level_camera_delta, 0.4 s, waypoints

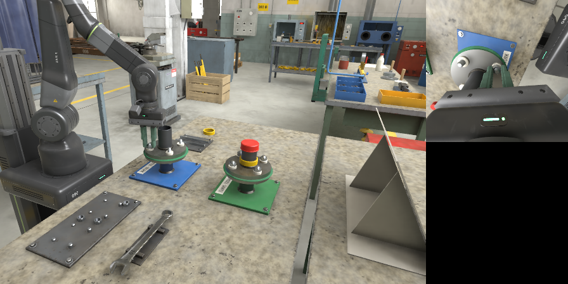R -206 401 891, 0 100 0, -100 0 10, 18. Base. Camera 523, 1 40 92, 100 -3 0

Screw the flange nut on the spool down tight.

R500500499500526500482 B500500500
